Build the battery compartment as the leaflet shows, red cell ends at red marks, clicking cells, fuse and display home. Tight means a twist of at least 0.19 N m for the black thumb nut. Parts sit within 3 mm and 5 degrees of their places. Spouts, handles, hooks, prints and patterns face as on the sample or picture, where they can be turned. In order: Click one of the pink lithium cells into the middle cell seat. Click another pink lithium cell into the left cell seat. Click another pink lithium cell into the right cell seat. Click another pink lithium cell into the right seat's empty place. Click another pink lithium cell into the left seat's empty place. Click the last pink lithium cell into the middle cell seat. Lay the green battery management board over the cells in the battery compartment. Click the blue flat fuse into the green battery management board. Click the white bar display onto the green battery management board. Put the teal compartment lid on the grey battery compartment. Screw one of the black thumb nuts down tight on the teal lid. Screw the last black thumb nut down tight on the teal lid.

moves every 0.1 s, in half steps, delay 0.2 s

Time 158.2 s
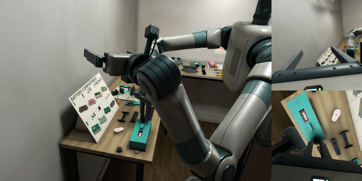C525 R519660491500600500439500579026e539568570 L480539400451507587587513548128e560604354

R505498503500646500500
R507498502500646500500
R507498502500646500500
R507496502500644500500e513536501
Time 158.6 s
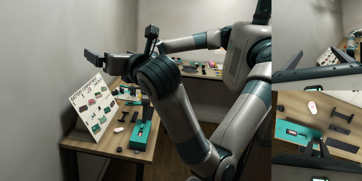C525 R519660491500600500515500599026e540573571 L480539400451507587587513547128e560604354

R507496502500644500500
R507496502500636500510
R504496501500600500500
R504498501500556500500
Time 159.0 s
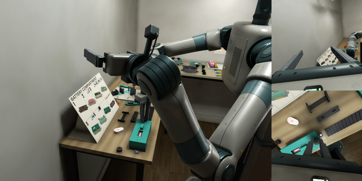C525 R519660491500600500583500556026e543579572 L480539401451507587587513547128e560604354

hold
hold
hold
hold
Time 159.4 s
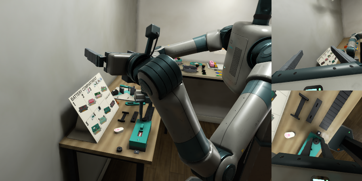C525 R520660491500600500599500517036e544583572 L480539401451507587587513548128e560604354

hold
R502498501500456500500
R502498501500410500500e487470498
R501498502500374500500
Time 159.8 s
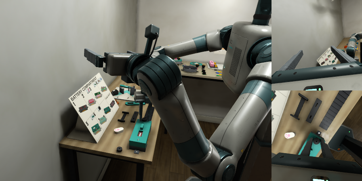C525 R520660491500600500599500517036e544583572 L480539401451507587587513547128e560604354

R501498502500362500500
R503498503500358500500
R502498501500356500500e484460496
R502496501500354500500
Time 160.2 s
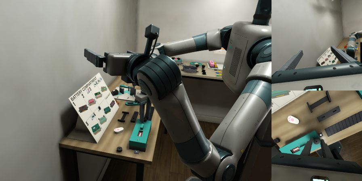C525 R519660491500600500567500574036e542578572 L480539400451507587587513548128e560604354

R502498501500354500500
R502498501500356500500
R503498503500356500500e488464493
R503498503499356498500
